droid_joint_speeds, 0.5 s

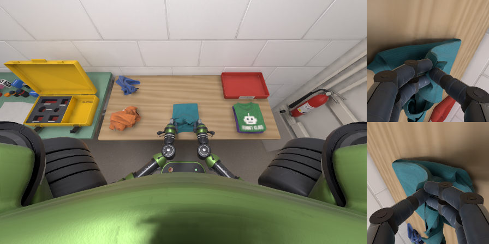R joints -42 -32 115 -90 -42 -76, 415 -92 77, 71 11 -70, -71 13 -70, 0, tips 0 -7 146, 12 4 145, -12 4 148. L joints -49 -29 113 -88 -49 -77, 414 63 77, 71 -11 -70, 70 14 70, 0, tips 0 10 144, 12 -3 146, -12 -2 147. Torso joints 657. Base. Head 0 66. Camera 90 0 839, 41 0 -91, 0 -100 0

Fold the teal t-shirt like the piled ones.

[-0.25, -0.01, -0.24, -0.32, -0.33, 0.40, 1.00, 0.000, 0.000, 0.000, 0.000, 0.000, 0.000, 0.000, 0.000, 0.000, -0.25, 0.00, -0.24, -0.27, -0.32, 0.35, 1.00, 0.000, 0.000, 0.000, 0.000, 0.000, 0.000, 0.000, 0.000, 0.000, 0.000, 0.000, 0.000, 0.000, 0.00, 0.00]
